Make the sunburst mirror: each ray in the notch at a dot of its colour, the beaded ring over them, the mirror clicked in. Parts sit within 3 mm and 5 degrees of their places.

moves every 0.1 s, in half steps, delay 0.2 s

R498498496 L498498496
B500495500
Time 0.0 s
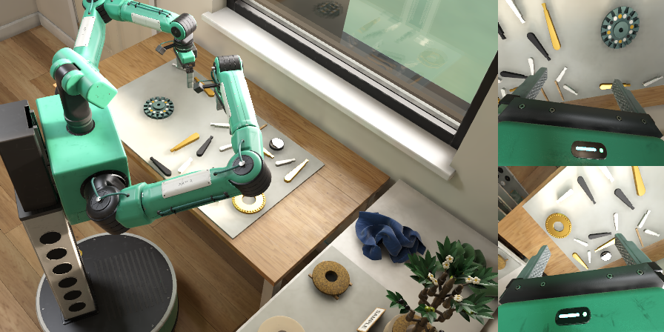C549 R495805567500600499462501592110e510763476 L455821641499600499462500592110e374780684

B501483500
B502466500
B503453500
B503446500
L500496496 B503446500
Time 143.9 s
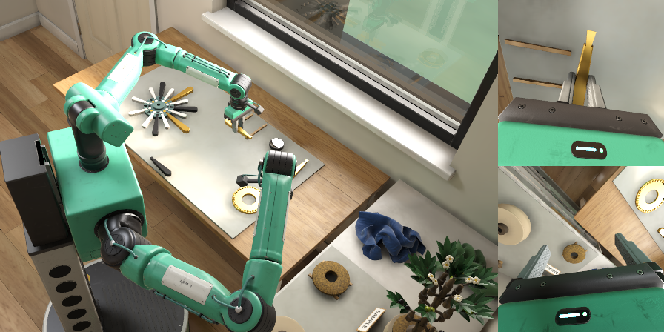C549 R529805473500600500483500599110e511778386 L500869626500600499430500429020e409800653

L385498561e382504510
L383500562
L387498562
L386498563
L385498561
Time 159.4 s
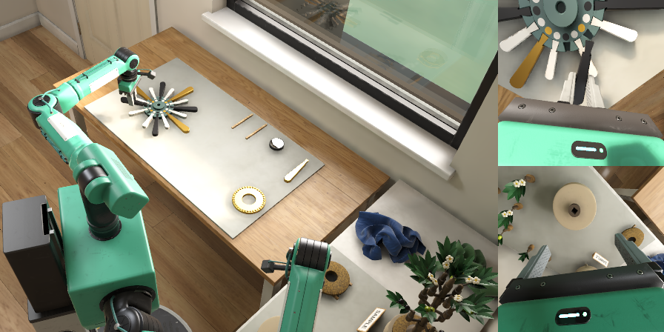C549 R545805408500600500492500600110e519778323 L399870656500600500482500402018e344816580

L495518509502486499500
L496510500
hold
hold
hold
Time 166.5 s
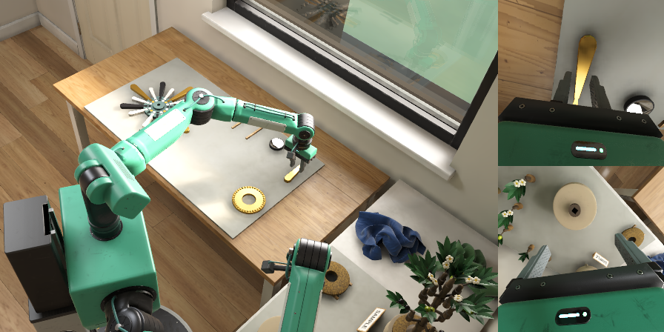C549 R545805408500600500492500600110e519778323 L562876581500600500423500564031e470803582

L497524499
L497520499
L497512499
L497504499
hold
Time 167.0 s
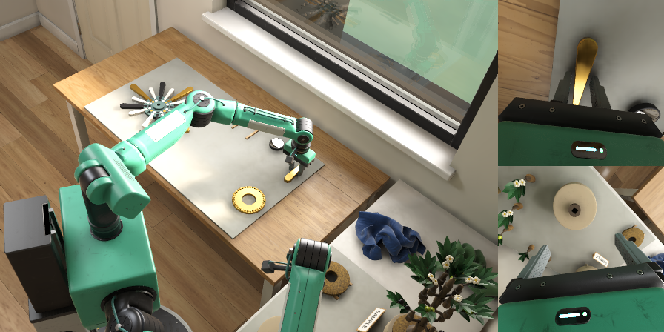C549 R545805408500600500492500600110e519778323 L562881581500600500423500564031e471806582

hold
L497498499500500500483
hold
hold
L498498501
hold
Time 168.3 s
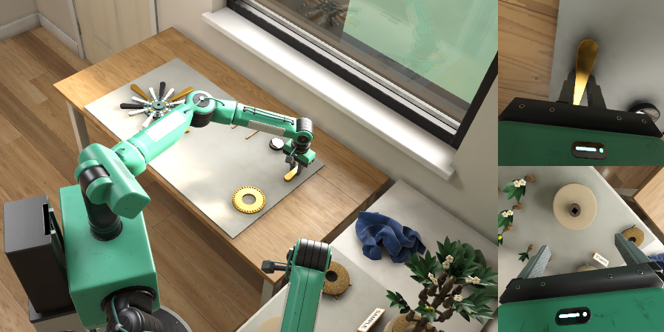C549 R545805408500600500492500600110e519778323 L562880581500600500423500564020e470805582

L447452519500502500500
L418468527
L391484536
L374492542500502500500
L367498545e377496549
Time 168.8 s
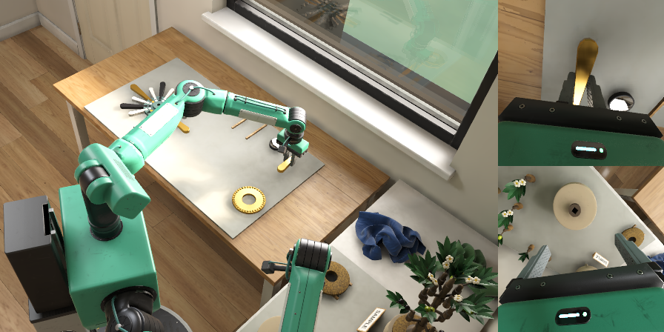C549 R545805408500600500492500600110e519778323 L549870586500600500424500565020e454799592

L367498545498502501500e375498539
L367498545e376504530
L365500546
L366500543501502502500
L364498544
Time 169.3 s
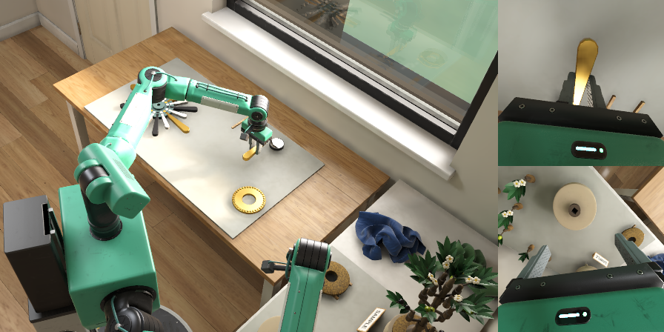C549 R545805408500600500492500600110e519778323 L519870597501600500425501566020e427799602

L367498545
L367498545500502500500
L366498543
L366498543501502502500
L367498545499502503500e392524462
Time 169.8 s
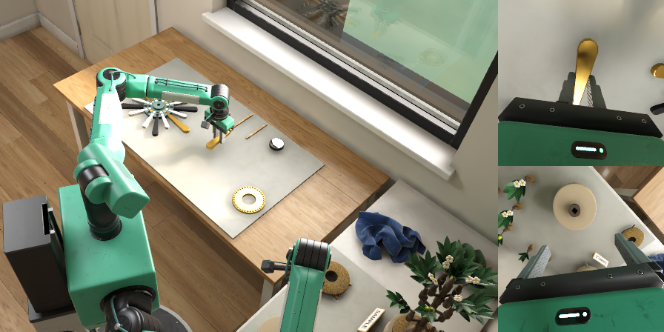C549 R545805408500600500492500600110e519778323 L481870610501600500426501567020e385805601

L367498545e394530457
L367498545500502500500e400528452
L368498542e407528447
L366498543501502502500
L368498542501502502500
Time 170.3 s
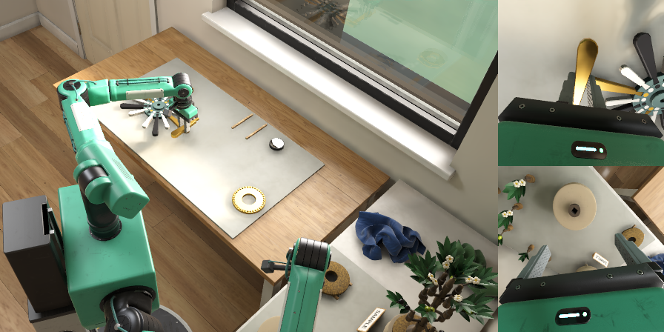C549 R545805408500600500492500600110e519778323 L447870623501600499427501569020e357812590

L369500544501502502500
L372502542e440516448
L387510536501502502500e456512458
L410524528e465510465
L443530518
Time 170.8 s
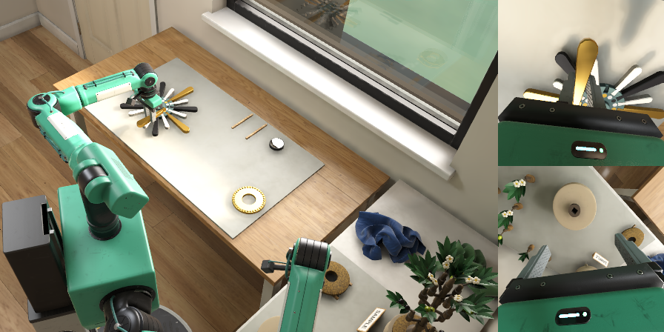C549 R545805408500600500492500600110e519778323 L413870634500600499428501570020e340816576

L469528509
L488516503
hold
L499498498
hold
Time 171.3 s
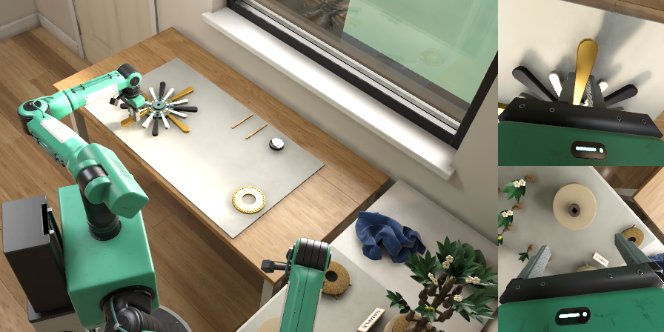C549 R545805408500600500492500600110e519778323 L402877638500600500429500570020e337817574

hold
hold
hold
L500496496
hold
L501498497
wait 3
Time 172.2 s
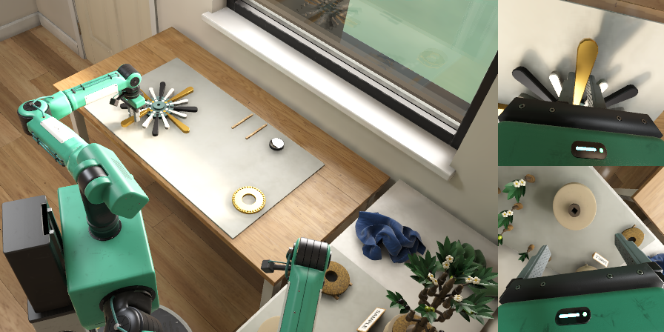C549 R545805408500600500492500600110e519778323 L403877638500600500429500570020e337817574

L499502498
L499506498
L499508498
L499508498
L499510498
L499510498
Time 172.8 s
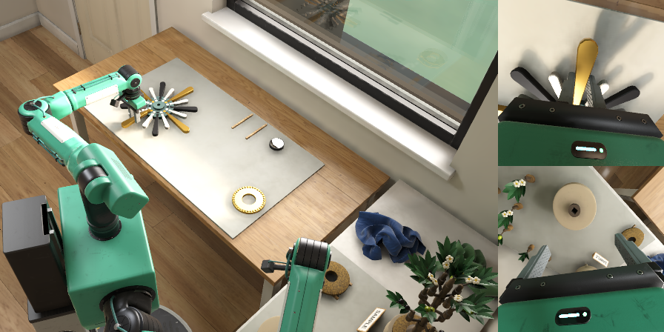C549 R545805408500600500492500600110e519778323 L403878638500600500429500570020e337817574

L499510498
L499508498
hold
hold
hold
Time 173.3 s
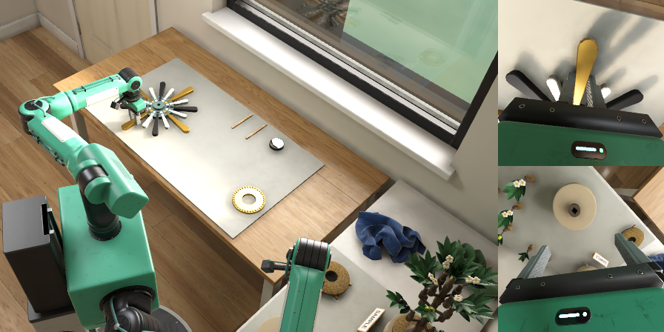C549 R545805408500600500492500600110e519778323 L403881638499600499429500570020e337817574

L499500498501502497527
hold
hold
hold
L499496498
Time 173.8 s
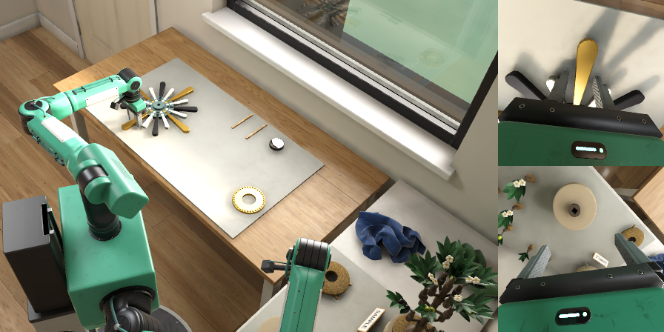C549 R545805408500600500492500600110e519778323 L403882638500600499429500571047e337817574

L499492498
L497484499
L497472499e499506498
L506460493
L519450483
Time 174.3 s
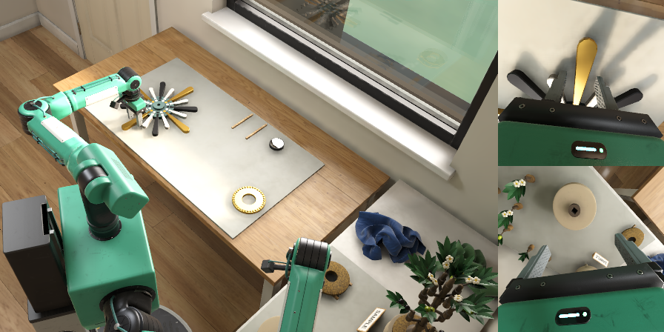C549 R545805408500600500492500600110e519778323 L403879638500600500429500571047e337817573

L536452467
L561466450
L582482434e520500520
L599492422e527500527
L603496416e540494537
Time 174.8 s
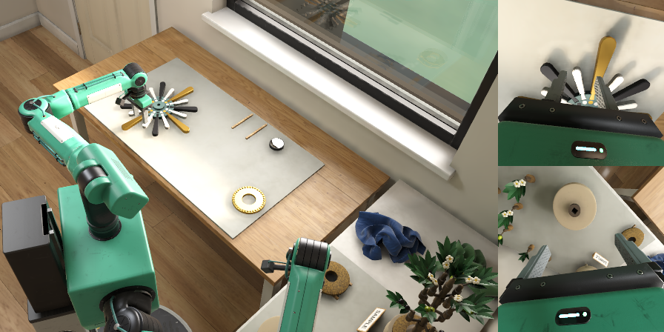C549 R545805408500600500492500600110e519778323 L415870628500600500429500571047e339816576

L607496414e547490543
L607498414e558486549
L607498414e566484552
L608498412e579482555
L609496414
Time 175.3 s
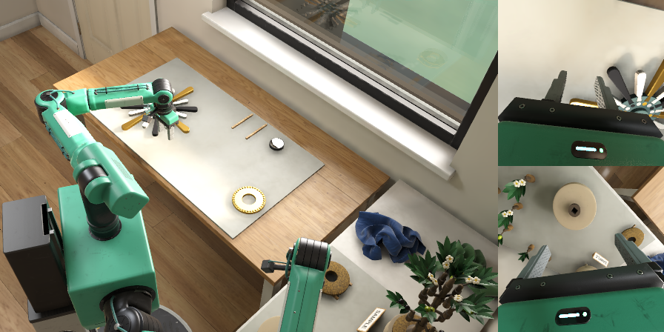C549 R545805408500600500492500600110e519778323 L443869607500600500429500571047e352813587

L609498414
L605498415
L606498412
L606496417
L609498414
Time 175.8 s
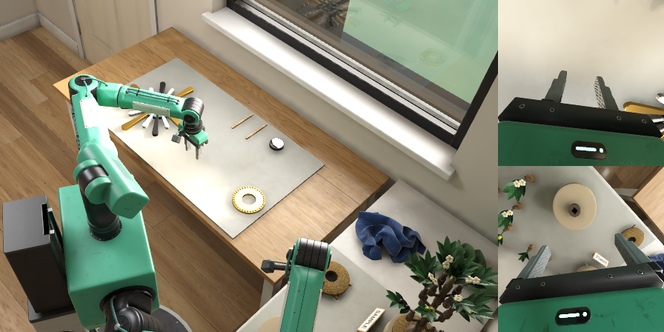C549 R545805408500600500492500600110e519778323 L468869586499600500429499571047e373808598

L607498414e641468519
L604498418
L604496418499500498500
L592504425
L574514439
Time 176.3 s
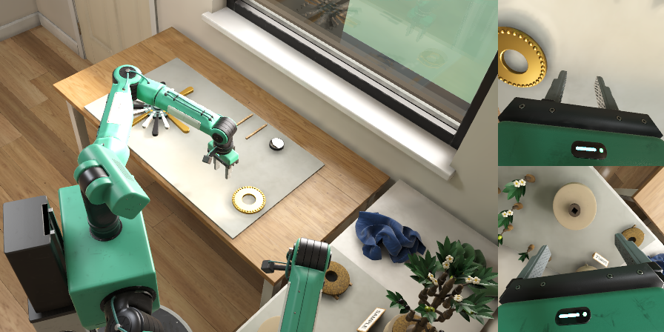C549 R545805408500600500492500600110e519778323 L495869564500600500429499571047e409800604

L548520460
L525520478
L508514492
L500506500
hold
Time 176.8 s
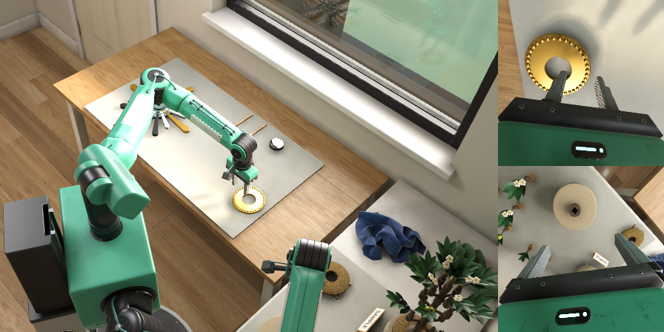C549 R545805408500600500492500600110e519778323 L510874552500600500429500570047e433800600

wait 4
L498500501
L496500502
hold
L497498499
hold
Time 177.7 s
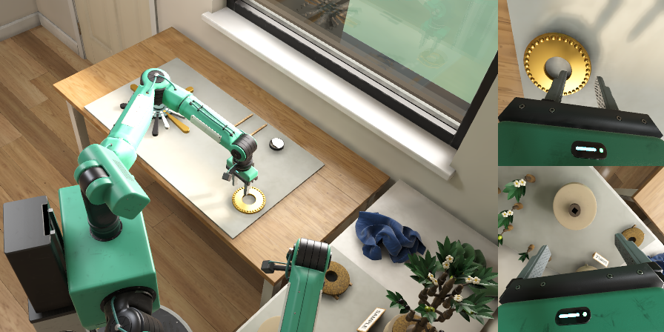C549 R545805408500600500492500600110e519778323 L510874553500600500429500570047e432800601

hold
L500504500
L502512499
L502522499e512502497
L502526499
L500522500
L497514499
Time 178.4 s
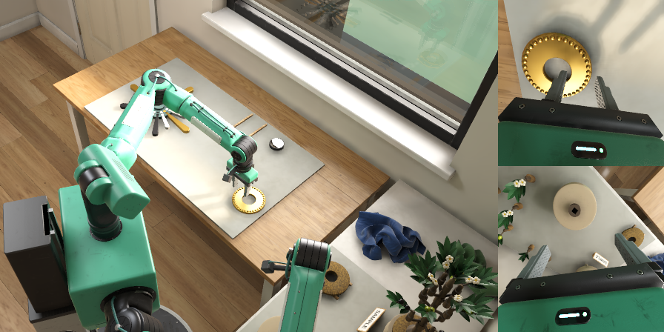C549 R545805408500600500492500600110e519778323 L510878553500600500429500570047e434800600

L497506499
hold
hold
hold
L499498498500500500476
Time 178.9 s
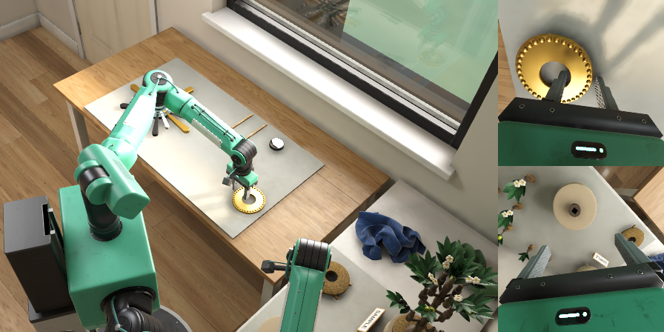C549 R545805408500600500492500600110e519778323 L510881553500600500429500570047e434801600

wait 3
L498498501
hold
L498496501
L497492499
L498484501
L495474504
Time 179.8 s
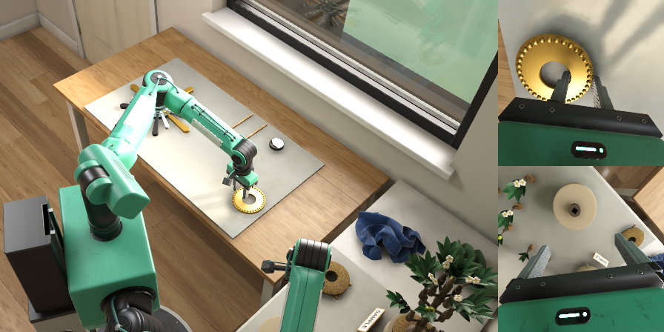C549 R545805408500600500492500600110e519778323 L510881553500600500429500570037e434801600

L483462516
L466450537
L446452561
L427466584e396502512
L414482598e379508507
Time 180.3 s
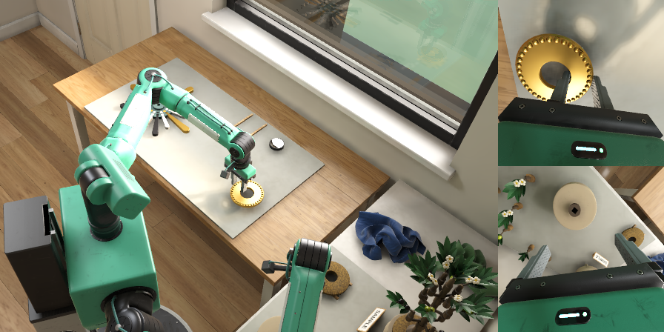C549 R545805408500600500492500600110e519778323 L506872558500600500429500571037e423800602

L410492604e376512500
L408498605
L411498606
L409500607
L408498605
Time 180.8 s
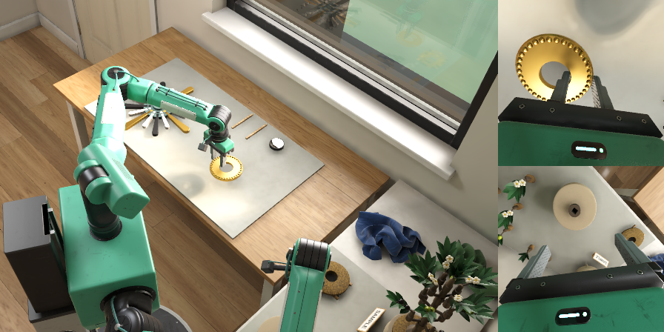C549 R545805408500600500492500600110e519778323 L486869582500600499429501571037e396803603

L408498605
L408498605
L407498606
L408496605e448516475
L409496607e458516479
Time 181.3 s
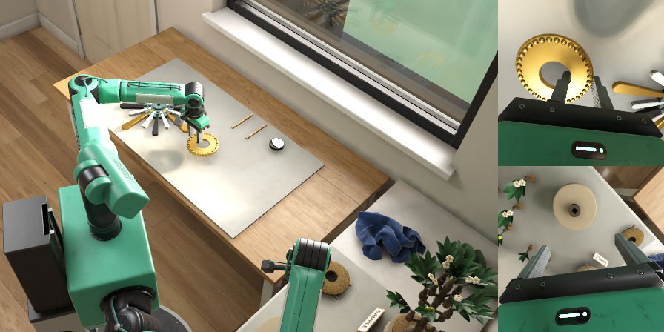C549 R545805408500600500492500600110e519778323 L463869610500600499429501571037e371808597

L410498604e471514484
L410498604e477510486
L409498607e485504491
L410496604503500501500e494500496
L413496601e506500504
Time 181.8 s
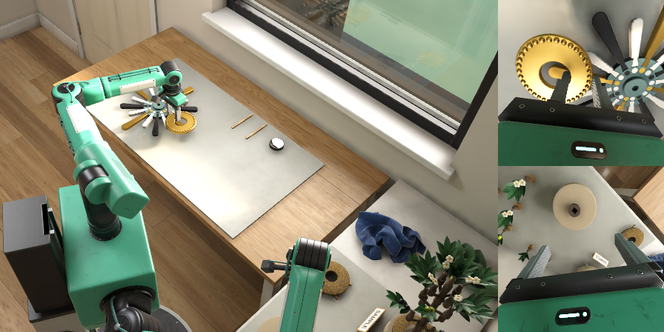C549 R545805408500600500492500600110e519778323 L437869641501600499429501571037e359812591

L424500590
L438508573
L460514548
L481514526
L493510509
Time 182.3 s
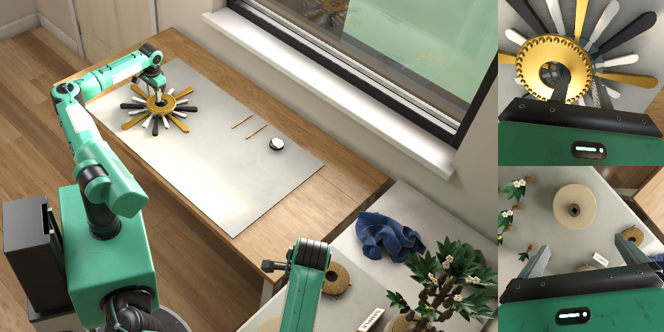C549 R545805408500600500492500600110e519778323 L419870663500600499429501571037e360812592

hold
L499498498
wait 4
L503496497
hold
L500496496
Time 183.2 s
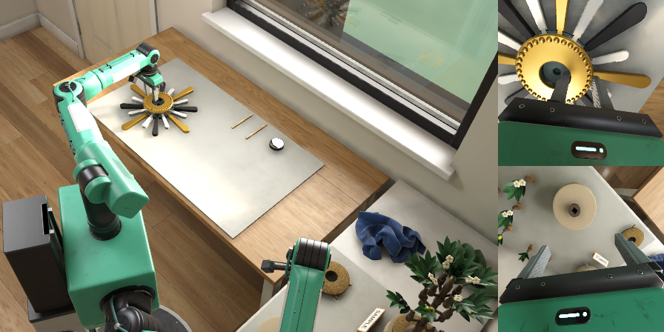C549 R545805408500600500492500600110e519778323 L416873667500600500429500571037e362811592

hold
hold
hold
L499500498
L497502497
L497506497
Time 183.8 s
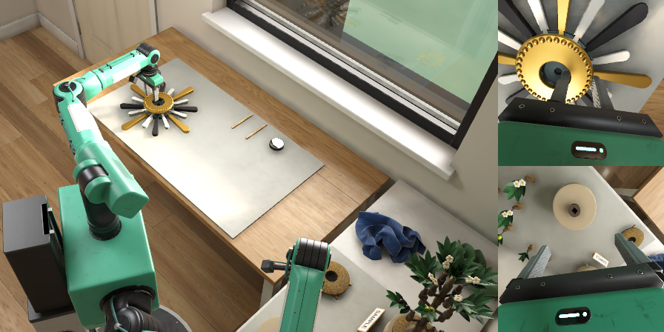C549 R545805408500600500492500600110e519778323 L417873667500600500429500571037e362811592

L498508496
L499508498
L499508498
L499504498
L499496498
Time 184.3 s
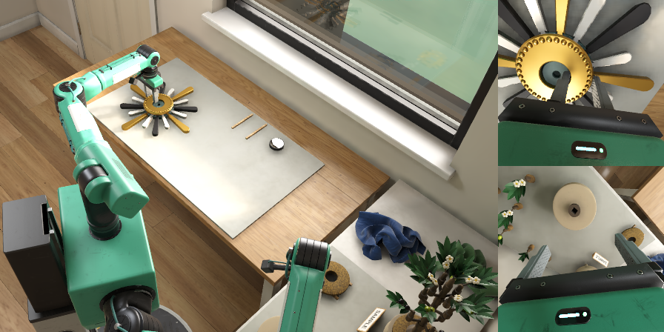C549 R545805408500600500492500600110e519778323 L416875667500600500429500571037e362811592

hold
hold
hold
hold
hold
L499498498500500500521
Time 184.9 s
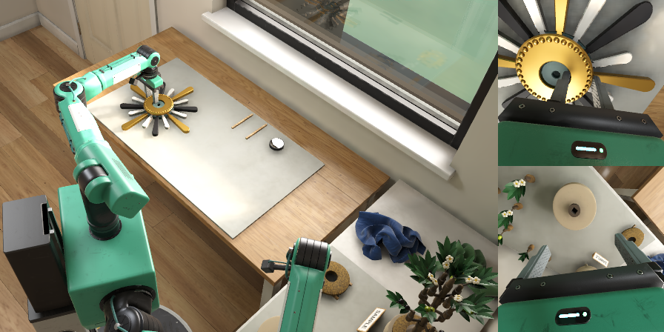C549 R545805408500600500492500600110e519778323 L416876667500600500429500571037e362811592

hold
hold
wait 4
L499494498
L501490497
L508484494
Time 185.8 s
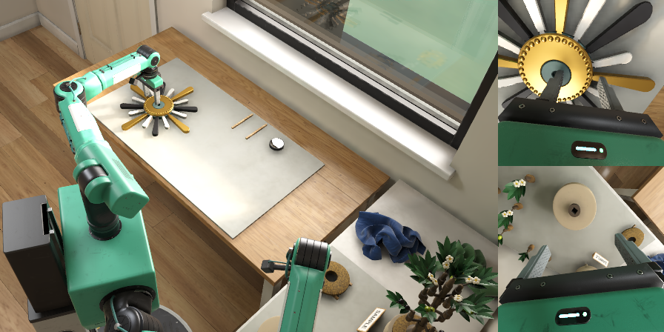C549 R545805408500600500492500600110e519778323 L416875667500600500429500571058e362811593

L519476489
L545468478
L573464468
L602470458
L617484449
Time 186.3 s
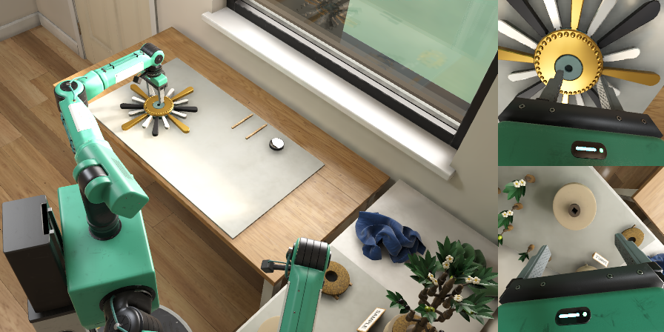C549 R544805408500600500492500600110e519778323 L426870663500600500429500571058e364810594

L627494445
L627496447
L631496445
L629496446
L628496444
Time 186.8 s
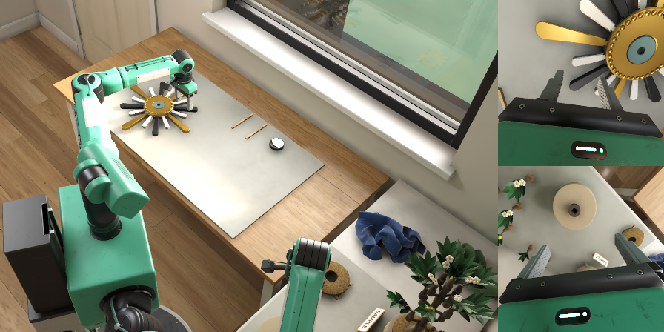C549 R545805408500600500492500600110e519778323 L458868650499600500429500571058e380806600

L627498445e597482517
L626498448e601478513
L628496449
L627496447
L628496444
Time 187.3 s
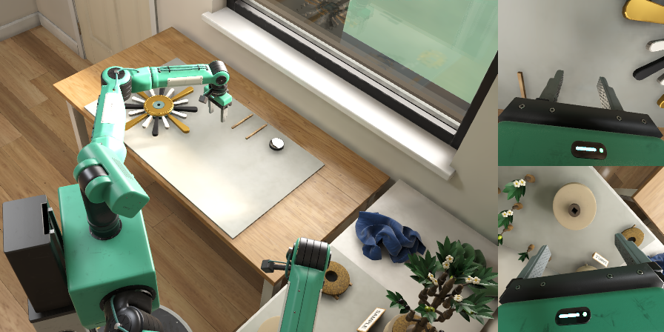C549 R545805408500600500492500600110e519777323 L488868637499600500429500571058e400802603

L627496445e617488488
L626496448e620492480
L627496447e625494472
L622498449e624498464
L606504454
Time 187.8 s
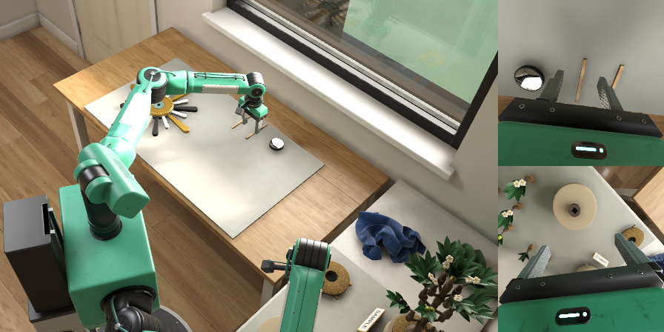C549 R545805408500600500492500600110e519778323 L525868622499600500429500570058e436799600

L583516464
L551520478
L526520489
L507512497
L499504498
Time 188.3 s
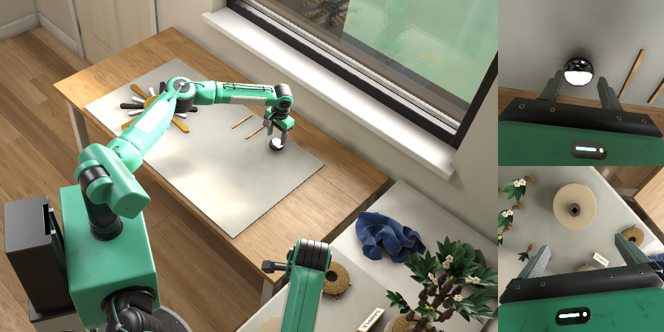C549 R545805408500600500492500600110e519778323 L544872614499600500429500571058e454801592

hold
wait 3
L496498500
L494498501
hold
L497498499
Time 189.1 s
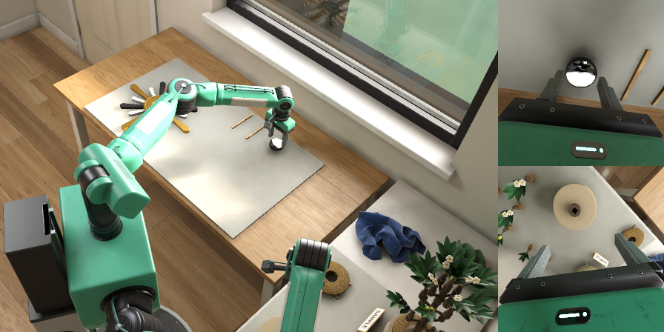C549 R545805408500600500492500600110e519778323 L544873613500600500429500571058e455802592

hold
L499498498500500500512
L499500498
L499502498
L501506497
L502510499
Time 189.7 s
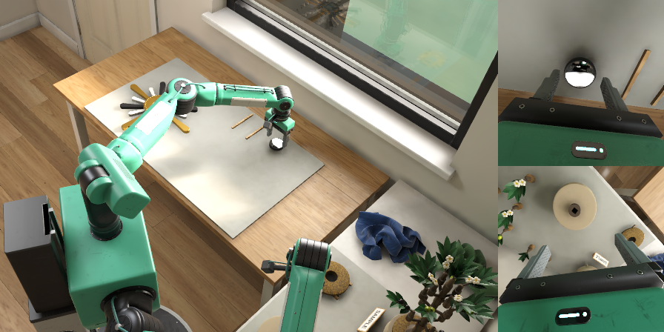C549 R545805408500600500492500600110e519778323 L544873614500600500429500571070e455802592

L500516500
L499520498
L499518498
L497514499
L497508499
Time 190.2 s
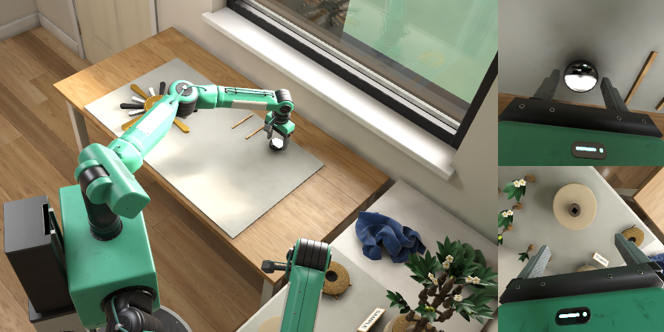C549 R545805408500600500492500600110e519778323 L545878613500600500429500571070e456805591

hold
hold
L497496499499500498475
hold
hold
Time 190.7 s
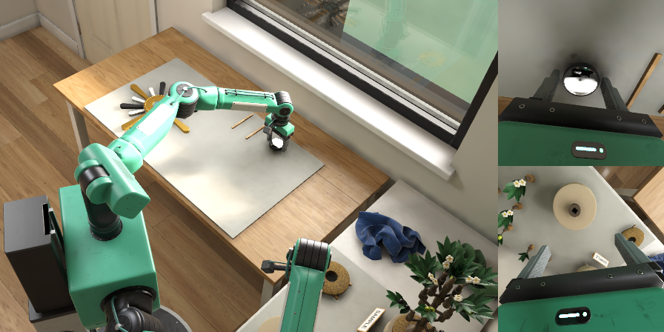C549 R545805408500600500492500600110e519778323 L544879613500600500429500571070e456805591

hold
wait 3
L499494498
L499490498
L499482498
L497472499
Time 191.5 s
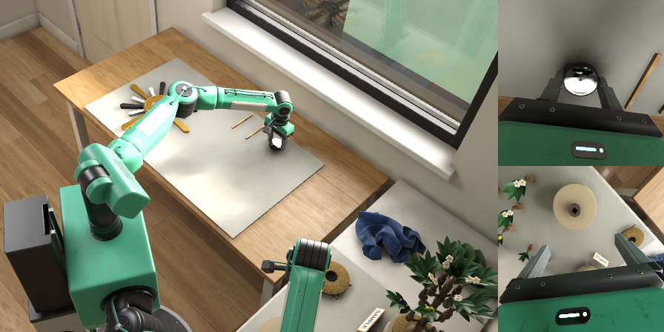C549 R545805408500600500492500600110e519778323 L544879613500600499429501571057e455805592

L492458501
L483448505e489474505
L462454512
L435470522
L407488532
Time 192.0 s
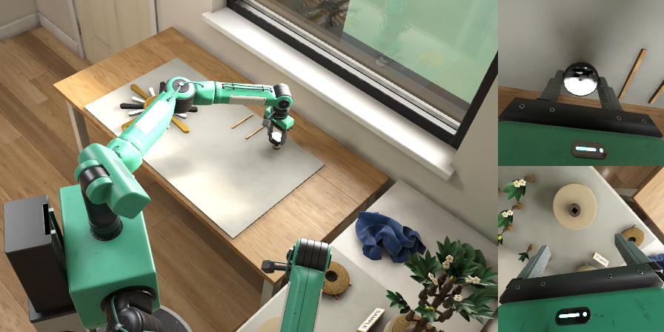C549 R545805408500600500492500600110e519778323 L541869615501600500429501571057e451800594

L389494540
L377498543e393498529
L375498544
L373498544501500502500
L373498544
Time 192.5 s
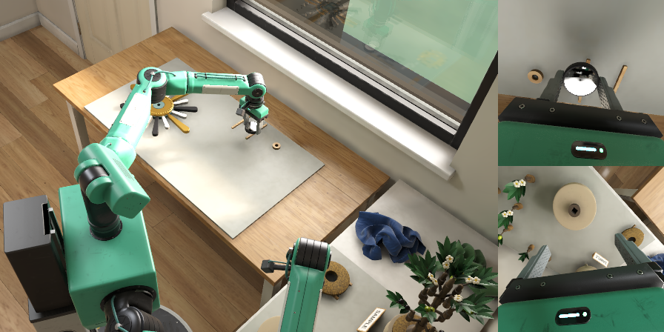C549 R545805408500600500492500600110e519777323 L513868625501600500429501571057e424799602

L375498544
L375498544
L375498544
L373496544
L375496544
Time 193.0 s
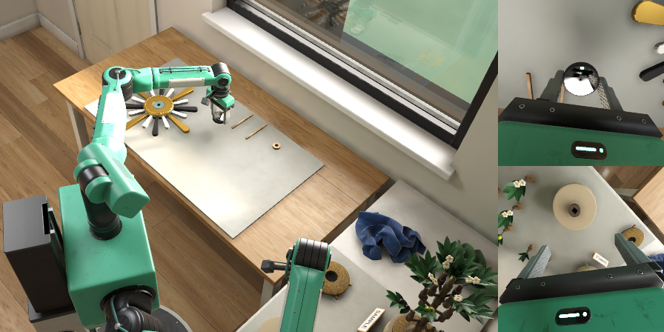C549 R545805408500600500492500600110e519777323 L481868638500600500429500571057e395803603

L375498544
L373498544
L375498544e428522470
L379498542
L382498540
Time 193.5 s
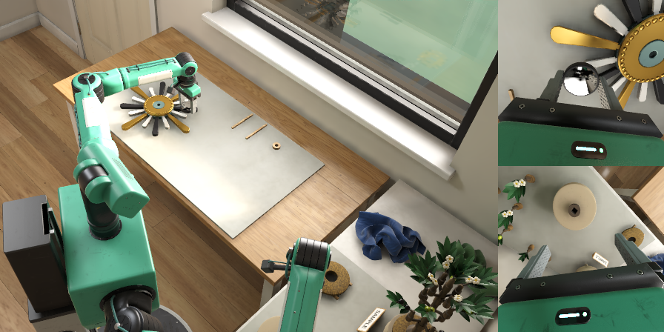C549 R545805408500600500492500600110e519777323 L452868649500600500429500571057e376806599

L397502534
L418510527
L448514516
L474516509e493510494
L490510502e499510498
